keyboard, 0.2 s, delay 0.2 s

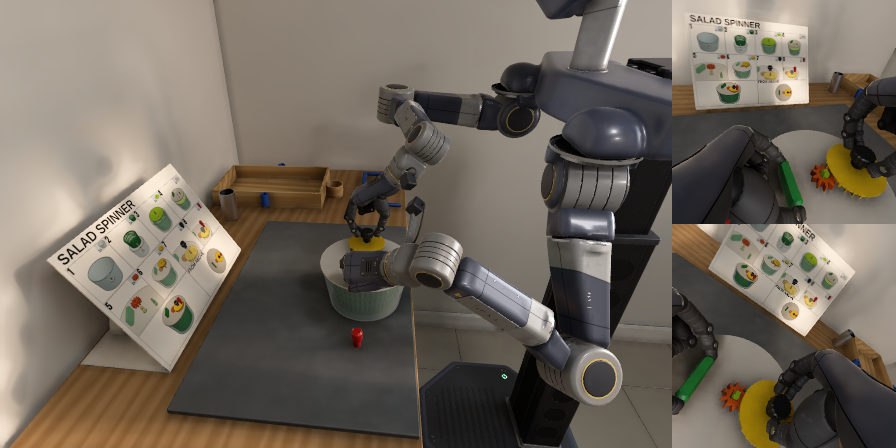R 61 469 750, 0 100 0, -97 0 23, 27, tips 15 25 124, 24 67 125, 6 68 125, -10 42 56, -22 42 51. L 48 498 643, 7 73 68, 99 0 -11, 33, tips 15 -14 124, 15 -79 125, 6 -45 63, -10 -42 56, -22 -41 51. Base. Camera 637, -1 51 86, 100 2 0

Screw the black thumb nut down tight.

R> d1 q22 ring 0 -1 1 L> x15
